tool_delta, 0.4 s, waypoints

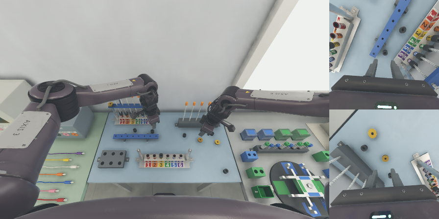R 206 637 345, -12 99 7, -49 0 -87, 38. L -70 637 392, 0 100 0, -45 0 89, 38. Base. Head 0 52. Camera 1589, 0 79 61, 100 0 0

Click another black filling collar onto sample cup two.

R500500500500500500500 L507504544500500438500 B500500500
